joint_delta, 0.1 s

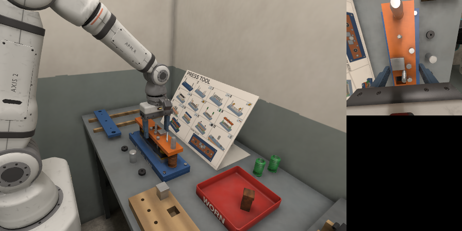R joints -6 12 119 0 48 -85, 481 43 104, 1 0 -100, -100 -2 -1, 74. Torso joints 410. Base. Camera 187 -529 490, 48 76 -44, 85 -52 4

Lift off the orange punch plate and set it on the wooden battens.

R500500500500500500460 B500500500
